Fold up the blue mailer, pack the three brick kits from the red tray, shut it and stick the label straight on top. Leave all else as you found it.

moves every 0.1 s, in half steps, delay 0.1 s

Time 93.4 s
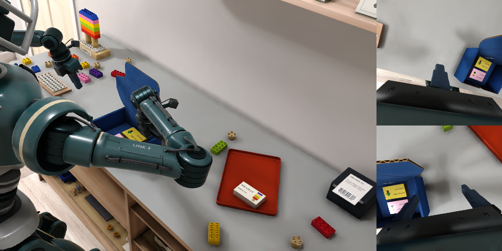C537 R488711495520596519568500426105e504659412 L403704572529595509576483437000e311655567

R607504440497498502500
R610508445
R612512448497498502500
R612512451
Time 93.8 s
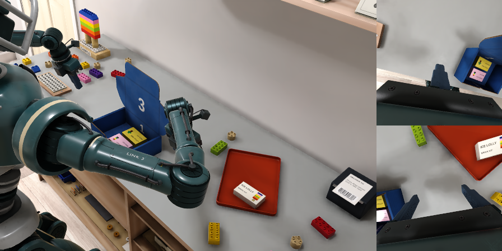C537 R509712484518597517568500427105e501655399 L403704572529595509576483437000e311655567

R615512452498498501500
R612512451498498501500
R610512452497496502503
R613512450
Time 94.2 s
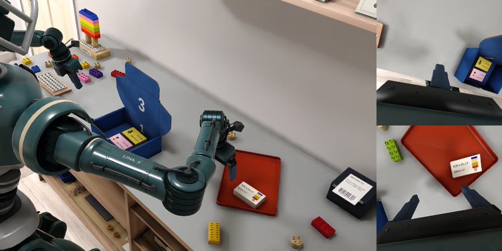C537 R535715472516597516570500428105e499654393 L403704572529595509576483437000e311655567

R604512454498498501500e507498514
R566508470e506496513
Re502502506
hold
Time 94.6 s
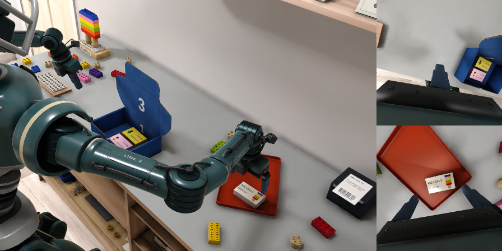C537 R553717464514598515571501429108e500654396 L403704572529595509576483437000e311655567

hold
hold
hold
R500500500
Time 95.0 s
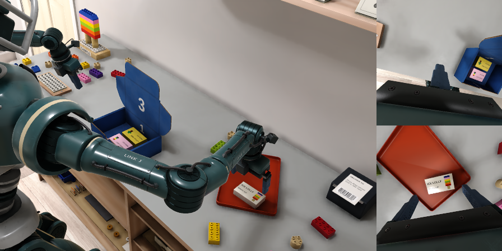C537 R553717464515598515571500429108e500654396 L403704572529595509576483437000e311654567

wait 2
R506538506
R509572510
R508574509
R507554507
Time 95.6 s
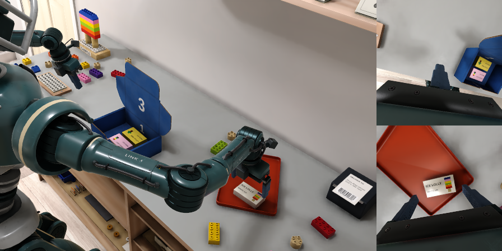C537 R554727465514598515571500429108e501658399 L403704572529595509576483437000e311654567

R506540506
R504534507
R504522502
hold
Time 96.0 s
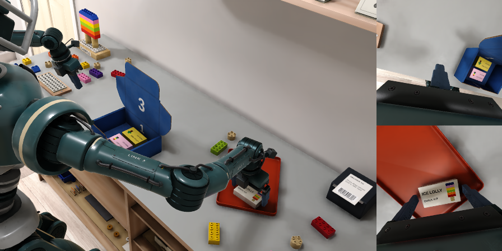C537 R555735467514598515571500429108e502661402 L403704572529595509576483437000e311654567

hold
R500498500500498500497
hold
R500500500500500500497
